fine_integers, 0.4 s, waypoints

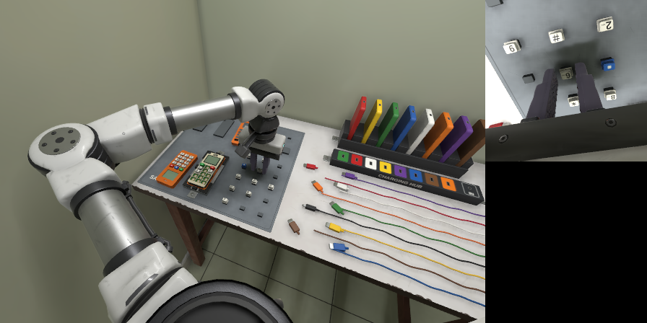R 646 -171 27, 0 0 -100, 60 80 0, 22. Base. Camera 247 -20 513, 66 -17 -74, -25 -97 0
64551,-17115,2731,-9903,-29785,-16,2244,0,0,0

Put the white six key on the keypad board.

64530,-17145,2394,-9978,-29808,51,944,6,-6,2
